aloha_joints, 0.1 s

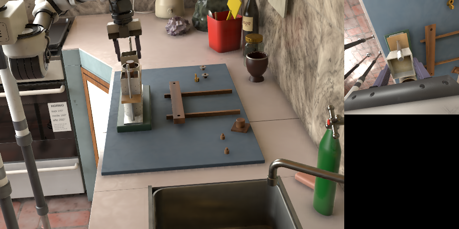R joints -91 102 64 130 -117 -95 45, 553 107 181, 7 -7 -99, 100 -1 7, 57. Torso joints 669. Base. Camera 641 -1421 767, 3 88 -48, 100 -6 -6
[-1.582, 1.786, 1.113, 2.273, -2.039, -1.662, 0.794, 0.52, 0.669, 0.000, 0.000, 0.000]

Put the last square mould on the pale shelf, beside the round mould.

[-1.585, 1.781, 1.116, 2.277, -2.034, -1.663, 0.795, 0.44, 0.670, 0.000, 0.000, 0.000]
